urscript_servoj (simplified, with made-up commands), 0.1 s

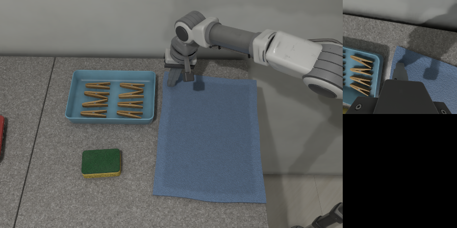R joints 70 80 -29 35 34 58 41, 179 -718 17, 7 -19 -98, -77 62 -18, 0. Torso joints 368. Camera 669 -232 884, -39 -39 -83, -71 70 1
servoj([1.2211, 1.3966, -0.4995, 0.6066, 0.5961, 1.0150, 0.7120])
rq_move(255)
set_torso([0.368])

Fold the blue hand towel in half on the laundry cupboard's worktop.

servoj([1.2222, 1.4013, -0.4988, 0.6059, 0.5968, 1.0095, 0.7118])
